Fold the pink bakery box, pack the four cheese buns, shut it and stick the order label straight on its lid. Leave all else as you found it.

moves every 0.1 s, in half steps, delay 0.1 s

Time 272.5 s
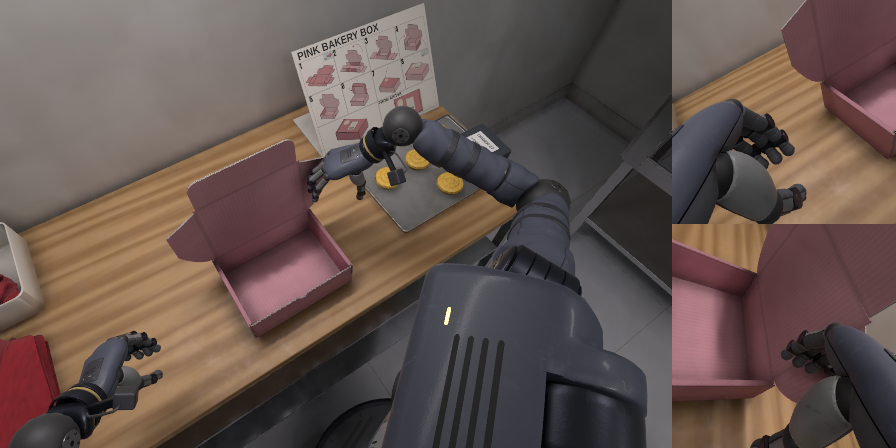C558 R503688388492600500400492496084t515498624i521596626m504596625r488596622l473597606e600666361 L419687298537590522535509407029t515475624i521431625m504431625r488431622l473429610e419662187

R564524580500500494500 L518518573505492466500
R564526578 L518516573505494466500
R562530576502500496500 L516516570507492466500
R562534574500500494500 L516516564507492468500
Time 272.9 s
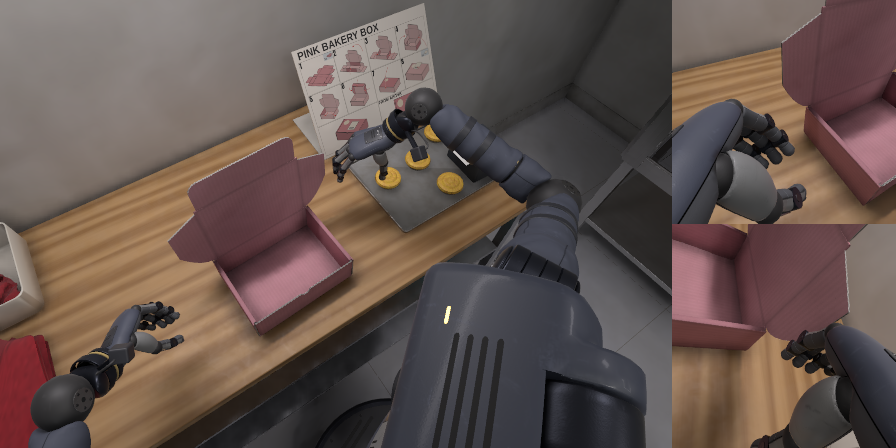C558 R517694405494600500400494496084t515498624i521596626m504596625r488596622l472597606e602665360 L424690314558577528542502409029t515475624i521431625m504431625r488431622l473429610e420670201

R560536574500500494500 L511510540505496480500
R560538574502502494500
R562540572502502494500 L498500498500498500500
R556534568
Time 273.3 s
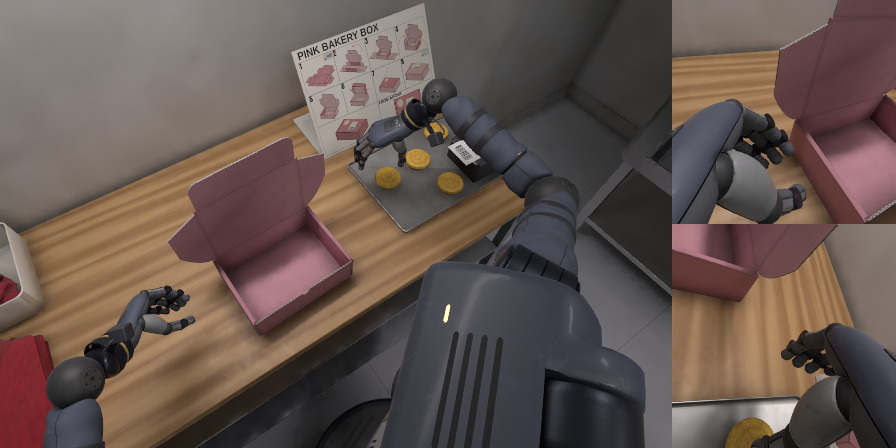C558 R530702421498600500400498497084t515498624i521596626m504596625r488596622l472597606e600664362 L426691320564571531544500410029t515475624i521431625m504431625r488431622l473429610e421672205

R535522541500500496500
R512508514
L500500500
hold
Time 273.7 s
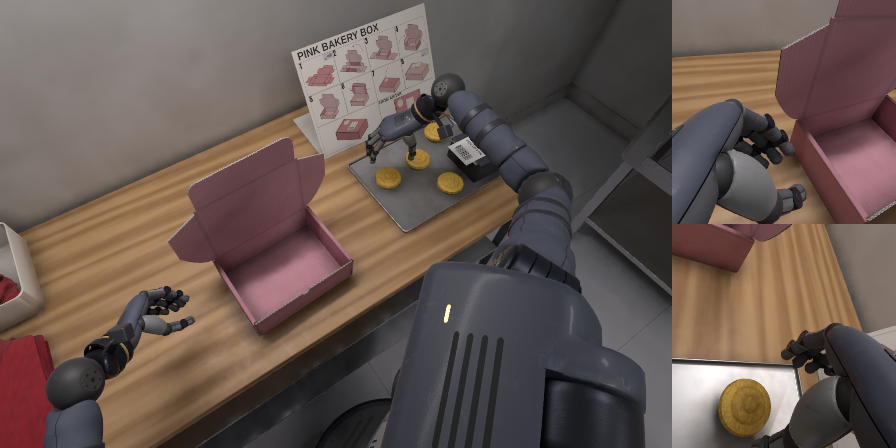C558 R535705427500600500400500497084t515498624i521596626m504596625r488596622l472597606e598663364 L426691319563571531544500410029t515475624i521431625m504431625r488431622l473429610e421672205

hold
hold
hold
R500500500 L500498502
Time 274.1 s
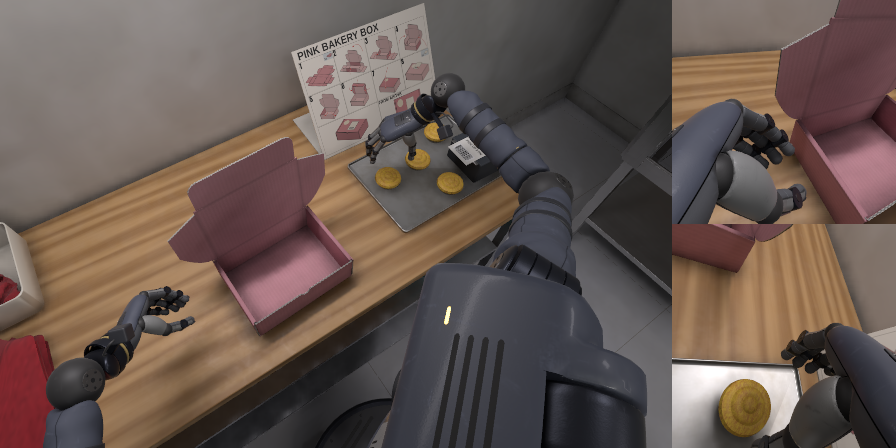C558 R535705427500600500400500497084t515498624i521596626m504596625r488596622l472597606e598663364 L426691320563571531544500410029t515475624i521431625m504431625r488431622l473429610e421672205

hold
hold
hold
R500532500
R498562498
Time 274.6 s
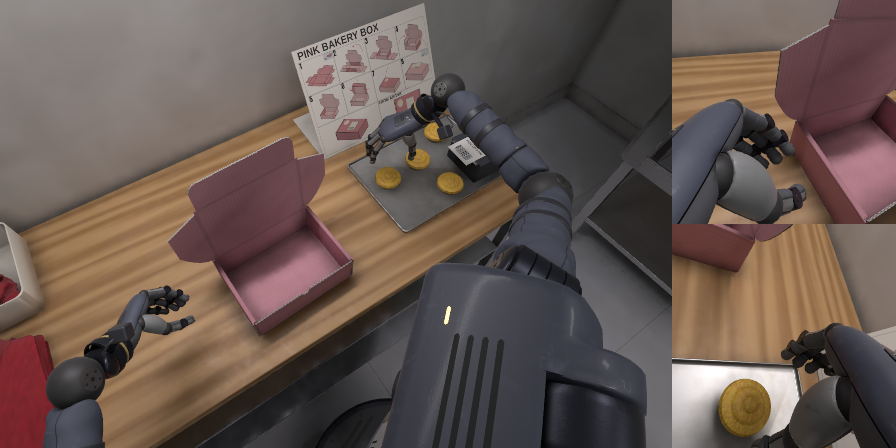C558 R535705427500600500400500497084t515498624i521596626m504596625r488596622l472597606e598664363 L426691320563571531544500410029t515475624i521431625m504431625r488431622l473429610e421672205

R498570496
R500560498
R500550498
R500538500 L500500498
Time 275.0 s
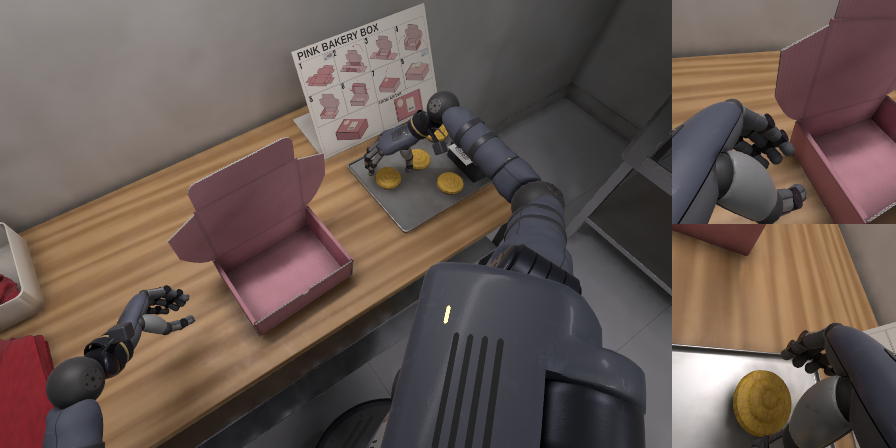C558 R535720426500600500400500497084t515498624i521596626m504596625r488596622l472597606e595670361 L426691320563571531544500410029t515475624i521431625m504431625r488431622l473429610e421672205

R500532500
R500530500
R500520500
hold
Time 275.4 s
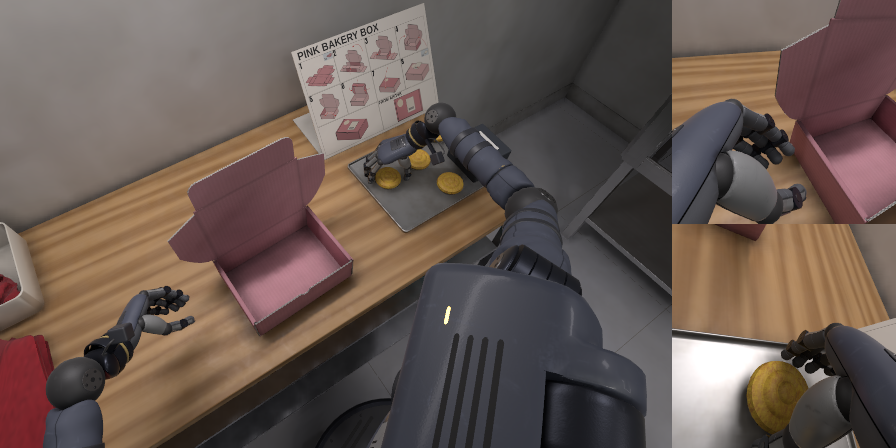C558 R535727426500600500400500497084t515498624i521596626m504596625r488596622l472597606e593672361 L426691320563571531544500410029t515475624i521431625m504431625r488431622l473429610e421672205

hold
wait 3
R502498500
hold
hold
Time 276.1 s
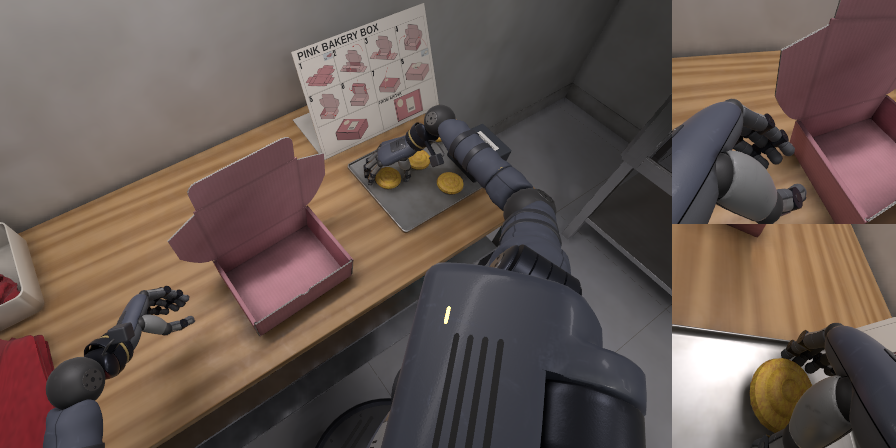C558 R535727426500600500400500497084t515498624i521596626m504596625r488596622l472597606e594672361 L426691320563571531544500410029t515475624i521431625m504431625r488431622l473429610e421672205

hold
Rt500508500i500493500m500491500r500492500l500493503
Rt500512500i500490500m500488500r500489500l500489503
Rt500512500i500490500m500488500r500489500l500489503
Rt500504500i500491500m500495500r500496500
Rt500504500i500497500m500496500r500495500l500497500
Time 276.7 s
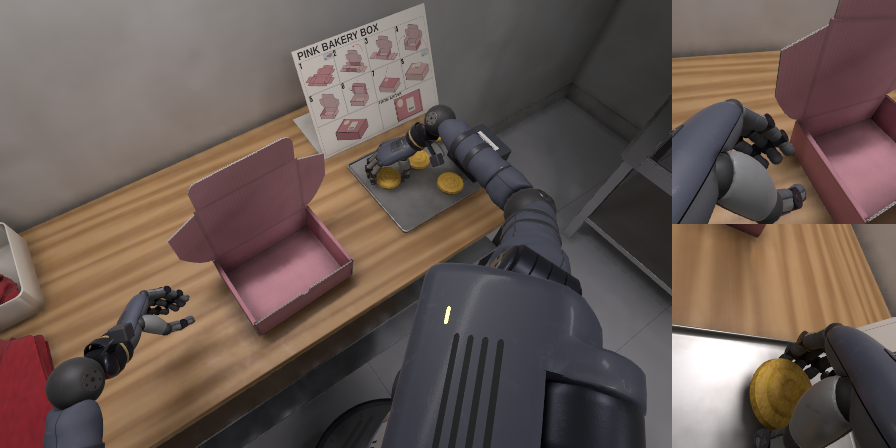C558 R535727426500600500400500497062t515509624i521586626m504584625r488585622l473586609e594672361 L426691320563571531544500410029t515475624i521431625m504431625r488431622l473429610e421672205

Ri500497500
Rt500504500i500498500
Rt500501500i500500499r500495500l500496500
Ri500499500r500495500l500495500
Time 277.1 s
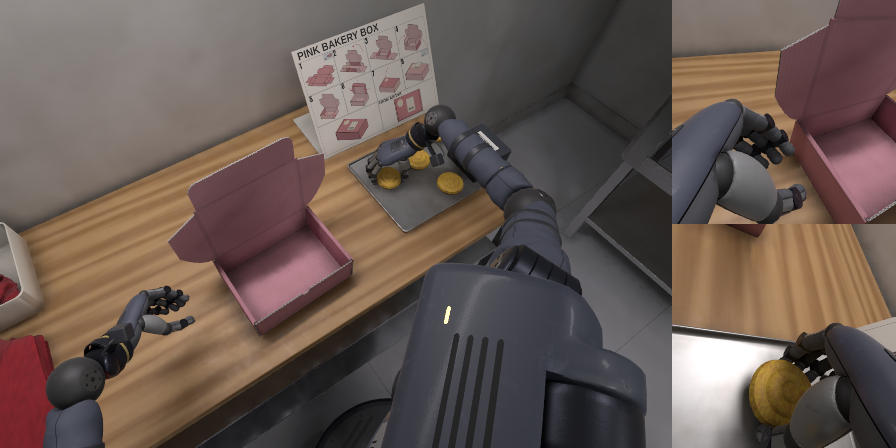C558 R535727426500600500400500497057t515511624i521583626m504582625r488582622l473584609e594672361 L426691320563571531544500410029t515475624i521431625m504431625r488431622l473429610e421672205

Rt500501500
Ri500499500m500499500
hold
hold
R500478500i500499500m500499500r500499500l500499500
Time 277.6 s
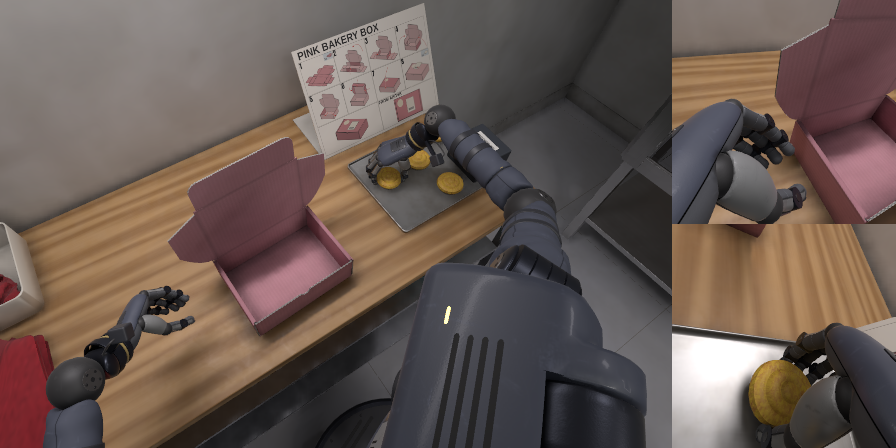C558 R535727426500600500400500497057t515510624i521582625m504582625r488577622l473579609e594672361 L426691320563571531544500410029t515475624i521431625m504431625r488431622l473429610e421672205

R500452498
R498430494500498500500t500502500
R494418488m500499500
R489416476500496500500r500499500
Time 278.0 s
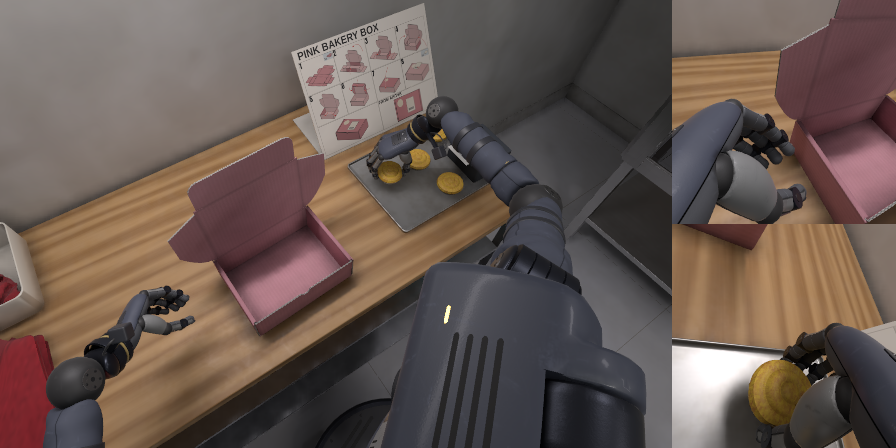C558 R535716426500600500400500496056t515511624i521582625m504581625r488576622l473578609e598667362 L426691320563571531544500410029t515475624i521431625m504431625r488431622l473429610e421672205

R483426463500494500500i500499500
R472454439500490500500t500502500m500499500l500499500
R460480419498486502500e525500483
R457492409498486500500i500499500e521506481
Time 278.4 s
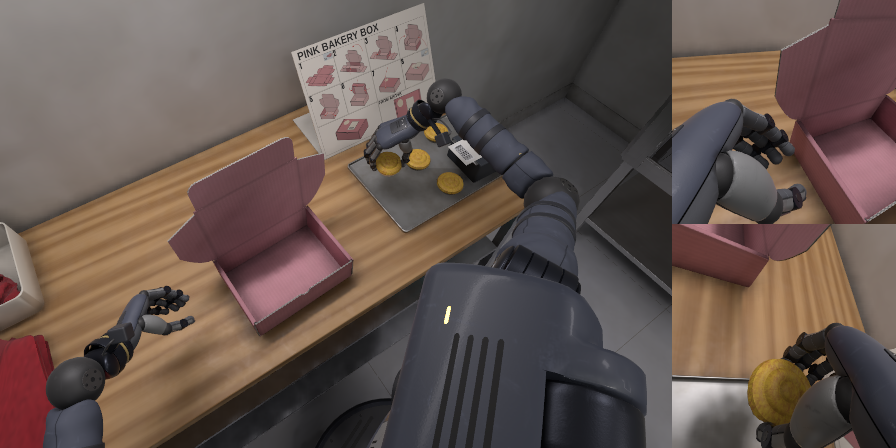C558 R530703415500600501400500490055t515511624i521581625m504580625r488576622l473578609e603665360 L426691320563571531544500410029t515475624i521431625m504431625r488431622l473429610e421672205

R457492407500486500500m500499500r500499500e515510482
R457494407500486500500
R457496407498486500500i500499500
R455494409498486502500m500499500
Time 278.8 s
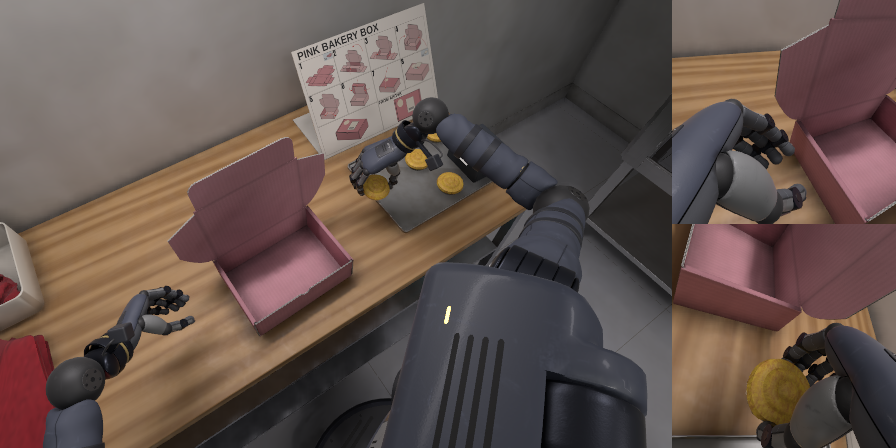C558 R520701395500600501402501480054t515512624i521581625m504580625r488575622l473577609e605667357 L426691320563571531544500410029t515475624i521431625m504431625r488431622l473429610e421672205

R455494409498486502500
R451496413500486500500l500499500
R442498420500486500500
R432500434500486500500r500499500
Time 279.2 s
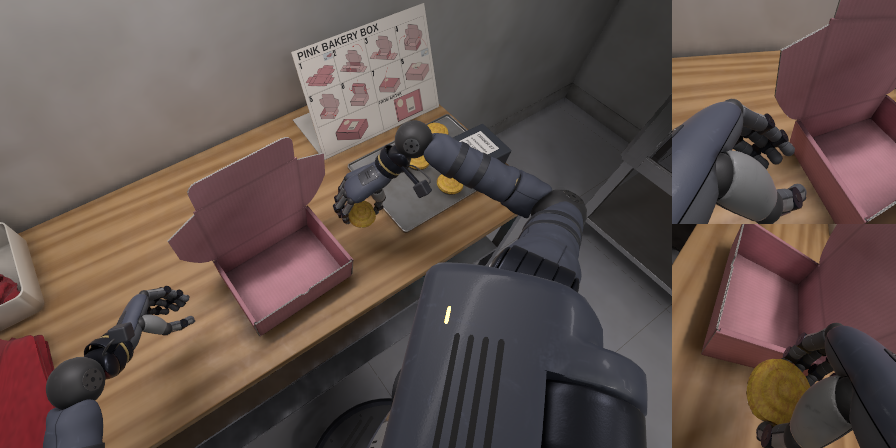C558 R510701376500600501405501470054t515512624i521581625m504580625r488575622l473577609e602668358 L426691320563571531544500410029t515475624i521431625m504431625r488431622l473429610e421672205

R422502446498486502500
R411506455498488502500
R407508459500490502500
R405508463500488500500
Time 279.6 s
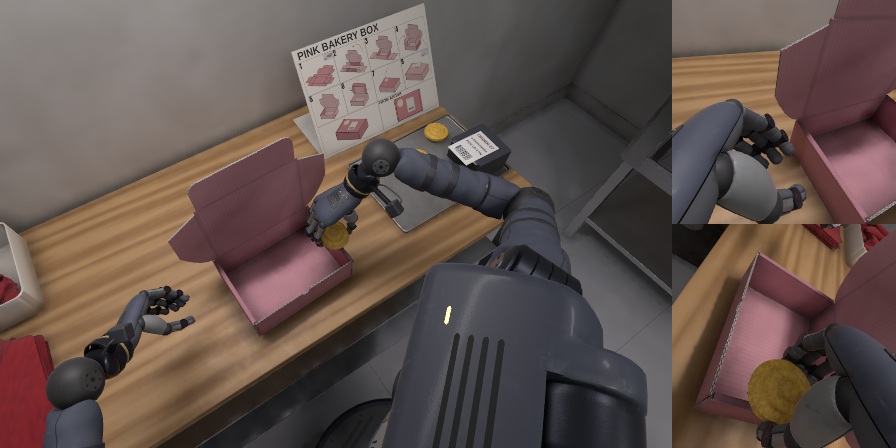C558 R492702364500600500408500461054t515512624i521581625m504580625r488574622l473576609e585676362 L426691320563571531544500410029t515475624i521431625m504431625r488431622l473429610e421672205

R405508463500488500500
R403508463500488502500
R403508463500488502500e396528489
R405508463500490502500
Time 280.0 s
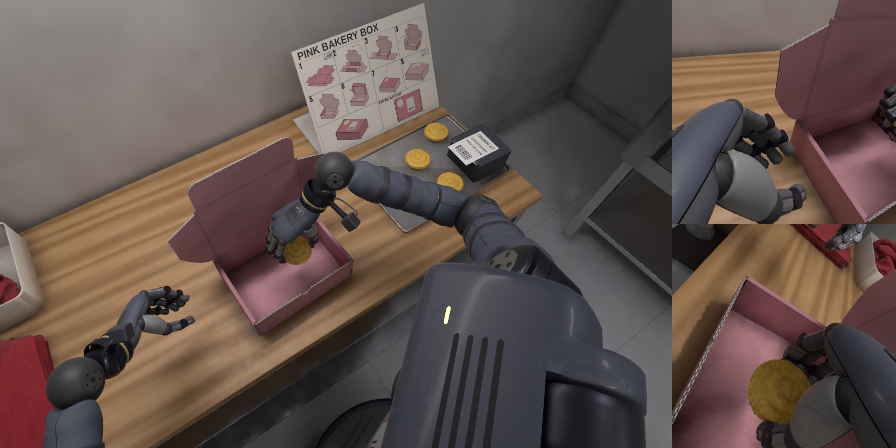C558 R471704356500600500412500452054t515512624i521581625m504580625r488574622l473576609e562682362 L426691320563571531544500410029t515475624i521431625m504431625r488431622l473429610e421672205

R411508465500490502500
R445504478
hold
R502500500
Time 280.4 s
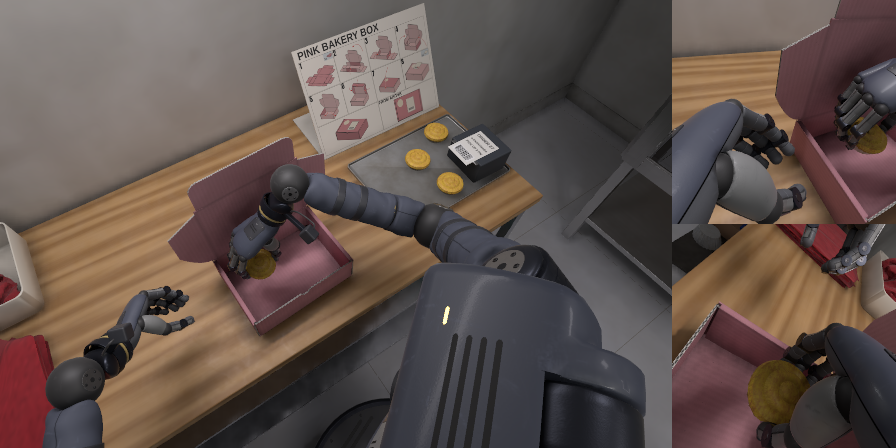C558 R456705350500600500415500447054t515512624i521581625m504580625r488574622l473576609e549684360 L425691320563571531544500410029t515475624i521431625m504431625r488431622l473429610e421672205

hold
hold
hold
hold
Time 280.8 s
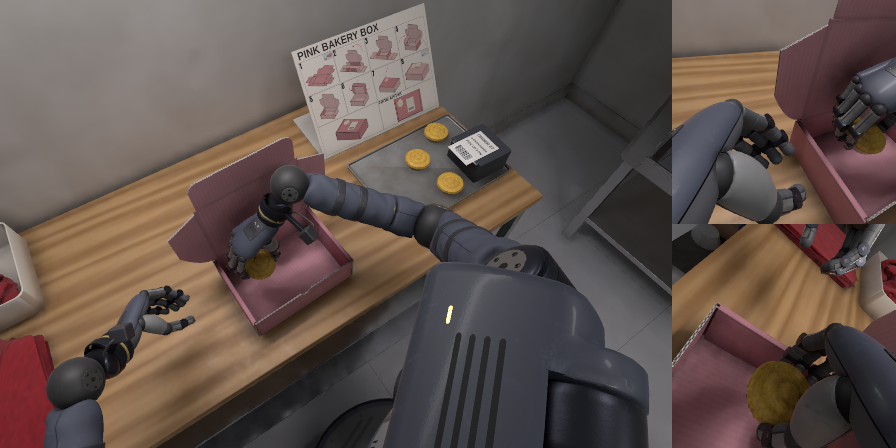C558 R456705350500600500415499448054t515512624i521581625m504580625r488574622l473576609e549684360 L426691320563571531544500410029t515475624i521431625m504431625r488431622l473429610e421672205

R500500500
hold
hold
R500500500
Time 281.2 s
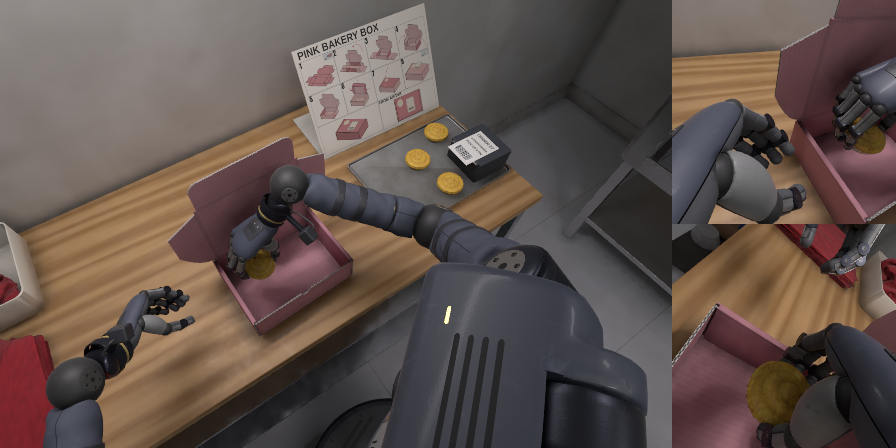C558 R456705350500600500415499448054t515512624i521581625m504580625r488574622l473576609e549684360 L426691320563571531544500410029t515475624i521431625m504431625r488431622l473429610e421672205

hold
R498514506500498500500
R496542516500494500500
R493560520500492500500
R491564522500492500500
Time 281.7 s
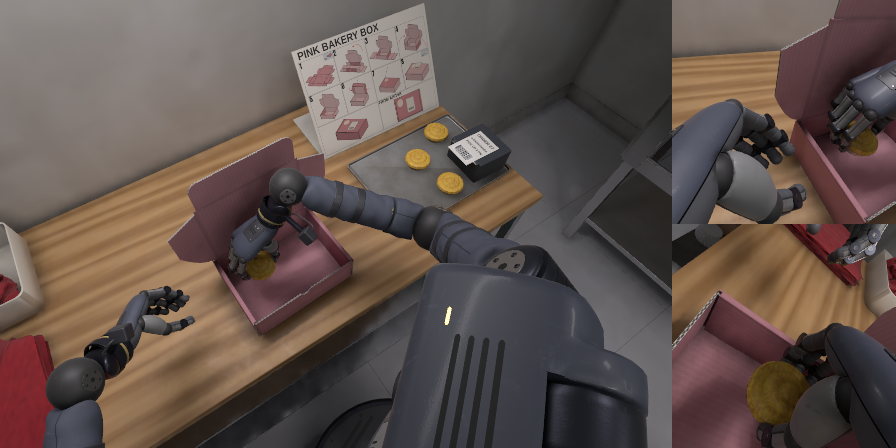C558 R455713353500600500417500445053t515512624i521581625m504580625r488574622l473576609e549685359 L426691320563571531544500410029t515475624i521431625m504431625r488431622l473429610e421672205

R493558518500494500500
R498548510
R500538502
R500534500
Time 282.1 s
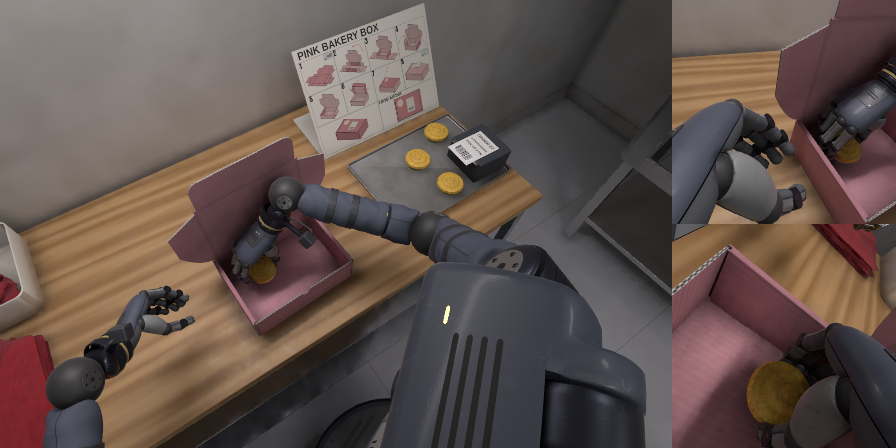C558 R454724356500600499418500442053t515512624i521581625m504580625r488574622l473576609e548687357 L426691320563571531544500410029t515475624i521431625m504431625r488431622l473429610e421672205

R500526500502500500500
hold
hold
hold
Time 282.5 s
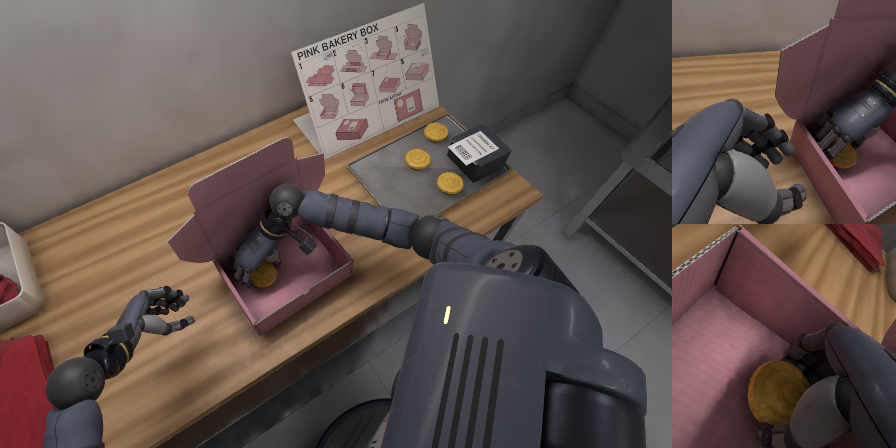C558 R454727356500600500418500442053t515512624i521581625m504579625r488574622l473576609e549688356 L426691320563571531544500410029t515475624i521431625m504431625r488431622l473429610e421672205

hold
Rt500501500
Rt500498500i500502500m500503500r500504500l499504500
Rt500493500i500508500m500509500r500512500l500509500
Rt500490500i500511500m500512500r500514500l500516498
Rt500491500i500509500m500510500r500514500l500512499
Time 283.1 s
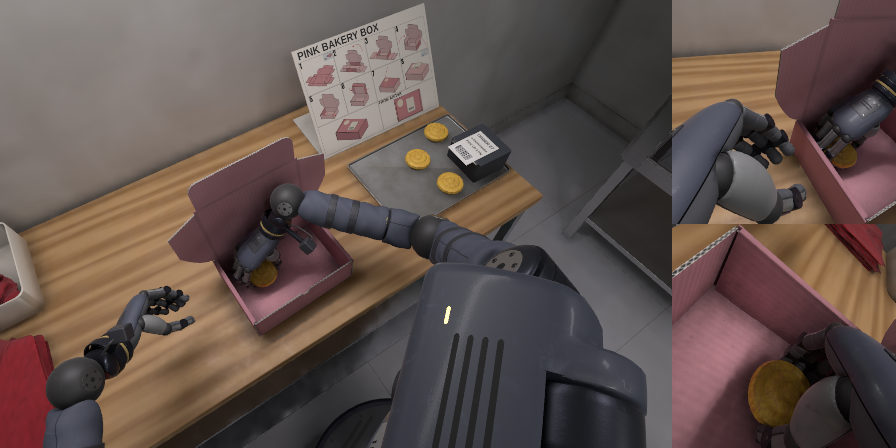C558 R454727356500600500418500442066t515506625i521587626m504587625r488584622l473586609e549688356 L426691320563571531544500410029t515475624i521431625m504431625r488431622l473429610e421672205

Ri500505500
Rl500501500
Rl500502499
hold
hold
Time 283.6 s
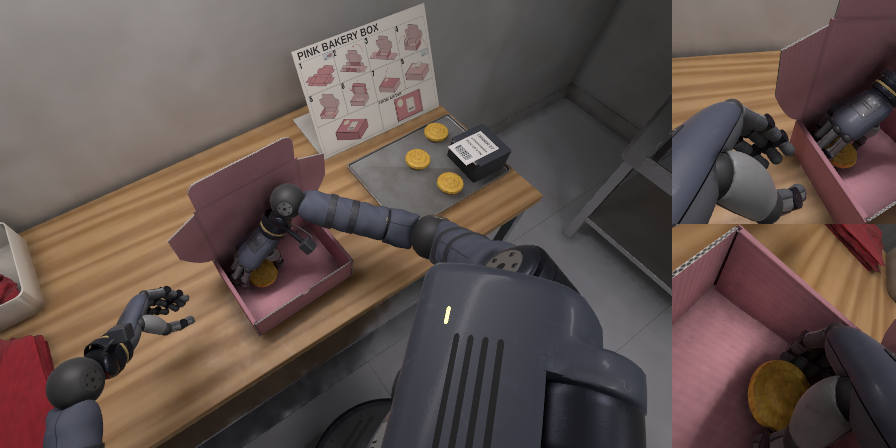C558 R454727356500600500418500442077t515501624i521592626m504592625r488592622l473592608e549688356 L426691320563571531544500410029t515475624i521431625m504431625r488431622l473429610e421672205

Rl500500501
hold
R500496500l500500501
R500478500
